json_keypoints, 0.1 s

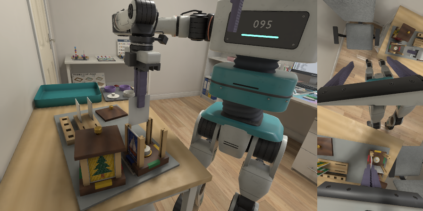R 388 -257 203, 1 0 -100, 33 95 0, 2. L 436 60 442, 0 0 -100, 0 -100 0, 128. Base. Camera 785 76 428, -76 -50 -40, -57 82 7
{"right": {"points": [387.6, -256.8, 323.1, 384.6, -267.6, 203.1, 391.8, -246.6, 203.1]}, "left": {"points": [436.4, 59.9, 562.1, 436.6, -14.2, 442.2, 436.3, 133.8, 442.1]}, "base": [0.0, 0.0, 0.000]}

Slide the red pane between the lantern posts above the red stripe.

{"right": {"points": [387.6, -256.9, 306.1, 384.9, -266.7, 186.1, 391.5, -247.5, 186.1]}, "left": {"points": [436.4, 59.8, 562.1, 436.6, -14.3, 442.1, 436.4, 133.7, 442.1]}}
